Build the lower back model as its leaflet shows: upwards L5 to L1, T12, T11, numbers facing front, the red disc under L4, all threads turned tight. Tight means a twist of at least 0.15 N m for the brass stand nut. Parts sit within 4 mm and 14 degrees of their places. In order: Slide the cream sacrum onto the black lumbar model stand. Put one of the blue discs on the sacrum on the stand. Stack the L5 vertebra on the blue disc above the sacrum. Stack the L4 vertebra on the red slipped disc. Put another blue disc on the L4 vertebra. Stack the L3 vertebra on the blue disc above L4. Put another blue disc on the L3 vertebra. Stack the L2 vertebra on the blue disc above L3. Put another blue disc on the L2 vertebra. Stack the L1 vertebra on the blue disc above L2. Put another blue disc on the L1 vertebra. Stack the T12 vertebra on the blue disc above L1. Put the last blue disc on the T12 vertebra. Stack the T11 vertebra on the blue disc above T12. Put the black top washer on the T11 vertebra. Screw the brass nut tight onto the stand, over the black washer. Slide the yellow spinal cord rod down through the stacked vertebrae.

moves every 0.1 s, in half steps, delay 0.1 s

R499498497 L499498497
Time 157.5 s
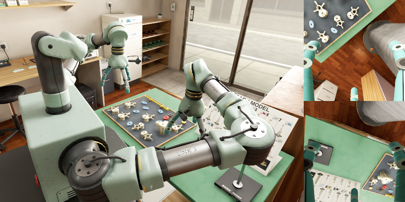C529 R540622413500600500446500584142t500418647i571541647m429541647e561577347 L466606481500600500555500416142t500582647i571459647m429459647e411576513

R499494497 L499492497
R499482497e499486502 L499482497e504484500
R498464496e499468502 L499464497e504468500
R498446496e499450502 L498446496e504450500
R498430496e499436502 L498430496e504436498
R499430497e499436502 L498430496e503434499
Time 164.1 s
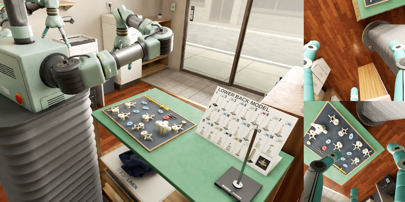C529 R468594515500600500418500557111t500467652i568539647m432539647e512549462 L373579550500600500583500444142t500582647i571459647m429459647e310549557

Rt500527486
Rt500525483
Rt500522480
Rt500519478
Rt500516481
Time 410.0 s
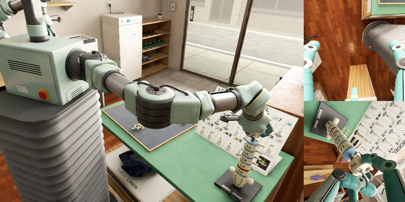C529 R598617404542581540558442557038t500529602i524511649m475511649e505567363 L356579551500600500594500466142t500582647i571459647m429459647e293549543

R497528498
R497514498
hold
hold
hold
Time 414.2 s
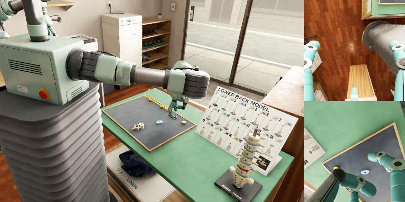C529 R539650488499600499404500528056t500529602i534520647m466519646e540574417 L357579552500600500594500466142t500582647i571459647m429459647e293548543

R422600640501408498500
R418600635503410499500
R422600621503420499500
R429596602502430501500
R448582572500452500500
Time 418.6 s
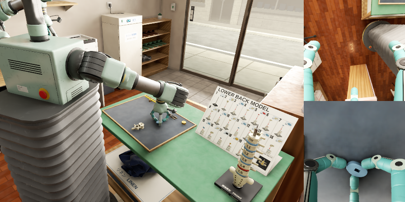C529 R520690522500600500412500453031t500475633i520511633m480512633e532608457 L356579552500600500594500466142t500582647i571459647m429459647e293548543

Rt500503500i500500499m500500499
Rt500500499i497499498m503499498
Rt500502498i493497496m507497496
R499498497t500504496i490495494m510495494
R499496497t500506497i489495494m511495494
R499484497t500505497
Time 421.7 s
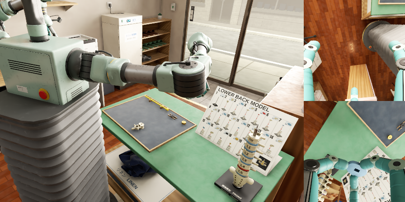C529 R552609460501600502565498576027t500478632i519510633m481510633e530558392 L356579551500600500594500466142t500582647i571459647m429459647e293548543

R602452404501612498500e480468478
R607458397498612499500e486466489
R606462390498612499500e489468495
R608468383499610497500e494472501
R607474373499610497500e499478506
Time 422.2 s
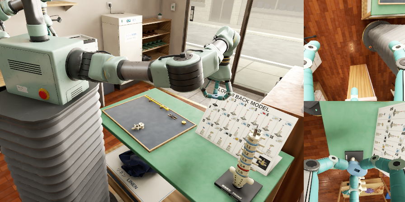C529 R572600441502600501599498513027t500478632i519510632m481510633e526552388 L357579551500600500594500466142t500582647i571459647m429459647e293548543

R607480366499608497500e505486515
R602488363498606496500
R596496369497598498500t500503499i488497494m513496492
R574512396497578498500
R550526427498554499500
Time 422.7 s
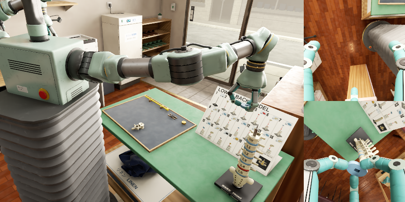C529 R593597417502600499583497445027t500478632i519510632m481510633e527549391 L357579551500600500594500466142t500582647i571459647m429459647e293548543

R525534459499530497500m512496492
R510532480
hold
Ri488498494
hold
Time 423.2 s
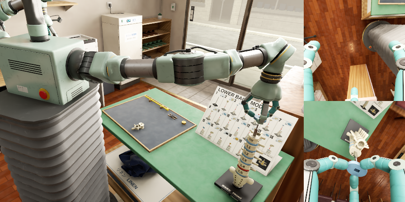C529 R600602408502600498567497426027t500478632i519510632m481510633e530551394 L357579552500600500594500466142t500582647i571459647m429459647e293549543

hold
R498500499
R498502499
R497504498499498502500t500502499
R498508496m513497492
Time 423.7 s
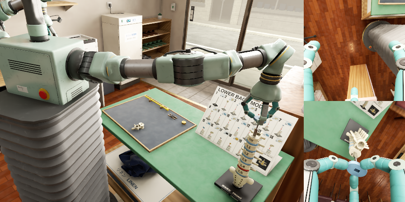C529 R600603408503600497568496426027t500478632i519510632m481510633e530552394 L357579552500600500594500466142t500582647i571459647m429459647e293548543

R498510496500498504500
R498512496500498504500
R497512498
R497514498499498502500
R497512498
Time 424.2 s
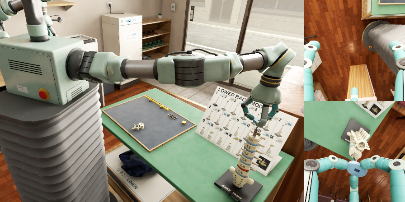C529 R600606407500600497568498427027t500478632i519510633m481510633e531553395 L357579551500600500594500466142t500582647i571459647m429459647e293548543

R497512498500498500500
R497508498
R497506498
hold
hold
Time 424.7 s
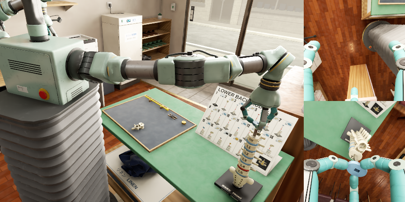C529 R600608407500600497569498428027t500478632i519510633m481510633e531554395 L357579551500600500594500466142t500582647i571459647m429459647e293549543

hold
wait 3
R496496500m514497492
R494496499
hold
hold
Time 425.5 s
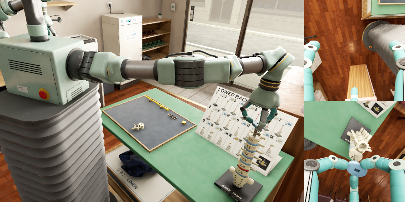C529 R600609407500600497569498428027t500478632i519510633m481510633e531554395 L357579551500600500594500466142t500582647i571459647m429459647e293548543

hold
R497502498
R497508498
R497520498501498498500
R496532500t500501500
R496540500
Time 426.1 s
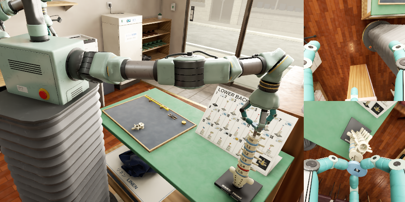C529 R599611407500600497570498428027t500478632i519510633m481510633e530554394 L357579552500600500594500466142t500582647i571459647m429459647e293549543

R497542498501498498500
R497540498t500502499
R497534498
R497524498501500498500
R497516498i487498493
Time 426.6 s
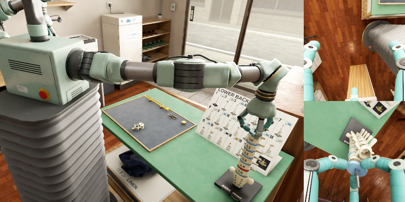C529 R599619407501600498570498429027t500478632i519510633m481510633e530556393 L357579551500600500594500466142t500582647i571459647m429459647e293549543

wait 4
Rt500501500i493499497m507499497
Rt500500501i499500500m501500500
Rt500498500i501501500m499501500
Rt500497500i503501500m497502500
Rt500496500i503502500m496502500
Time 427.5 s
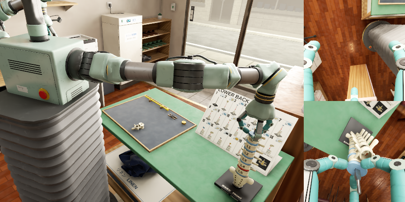C529 R599620407501600498570497429029t500477633i520510633m481510633e530556393 L357579551500600500594500466142t500582647i571459647m429459647e293548543

Rt500492500i507505500m493504500
Ri507505500m493504500
R496496500i505503500m495503500
hold
hold
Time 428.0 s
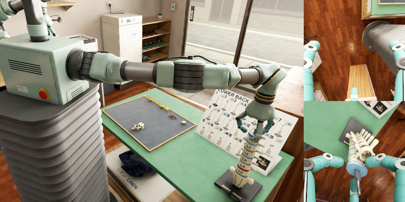C529 R599620407501600498570498429046t500469633i527515633m473515633e530556393 L357579551500600500594500466142t500582647i571459647m429459647e293548543

R497490498
R497476498
R497450498e497494501
R497420498e500488504
R493400503500496500500
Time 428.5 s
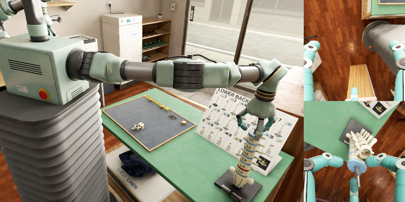C529 R599617407501600498570497429048t500468633i528515633m472515633e530556393 L357579551500600500594500466142t500582647i571459647m429459647e293549543

R491388511500490500500
R476400535500474500500
R458426568500452500500
R439456601500430500500
R425480628500412500500
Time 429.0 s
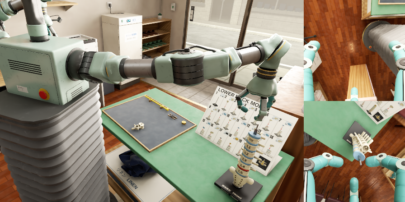C529 R596599413502600498580497440048t500468633i528515633m472516633e529551393 L357579551500600500594500466142t500582647i571459647m429459647e293548543

R417494641500402500500e503512499
R409506646502396501500e508524505
R405514641502394501500e517532515
R399520633502392501500e517532518
R395524623502392501500e518532521
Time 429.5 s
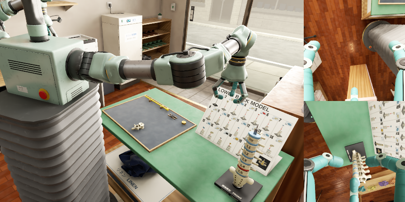C529 R581599440503600499600497501048t500468633i528515633m472516633e529552392 L357579552500600500594500466142t500582647i571459647m429459647e293549543

R392528617501392503500e523536531
R392532609501392503500
R392538602501392503500
R393546596501394503500
R393550589500394500500
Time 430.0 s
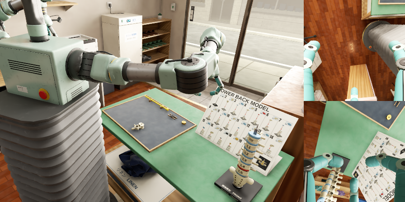C529 R561606462502600501575498566048t500468633i528515633m472516633e532558397 L357579551500600500594500466142t500582647i571459647m429459647e293548543

R394554583500394500500
R394558580500392500500
R397562575499392502500
R400568570499392502500
R403572565501394503500
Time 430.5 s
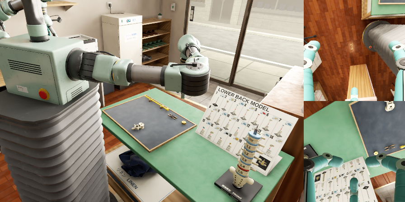C529 R541617478501600501513499599048t500468633i528515633m472516633e537565406 L356579551500600500594500466142t500582647i571459647m429459647e293548543

R405574561502394501500
R407578558502394501500
R410582554500392500500
R412584551500392500500e508562585
R413588549500392500500
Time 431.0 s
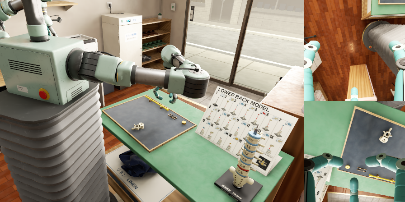C529 R524632490500600501446499584048t500468633i528515633m472516633e541574420 L356579552500600500594500466142t500582647i571459647m429459647e293548543

R416590549500392500500
R417594547500392500500
R419596544500392500500
R420598542501394498500
R421598540501394498500
